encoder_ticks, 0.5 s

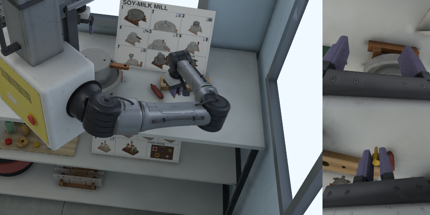R joints 74 30 -92 95 74 -81 -7, 522 -116 890, 1 0 -100, -96 28 -1, 15. L joints 102 72 -117 120 85 -74 -92, 416 369 973, 0 0 -100, 64 -77 0, 94. Torso joints 362. Base. Camera -483 -873 2197, 51 42 -75, 70 -71 8
2886,2392,997,3130,2895,1129,1968,15,3207,2863,715,3412,3019,1201,1001,94,362,0,0,2048

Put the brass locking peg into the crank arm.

2947,2291,1048,3242,2954,1015,2386,0,3207,2863,715,3412,3019,1201,1000,94,362,0,0,2048
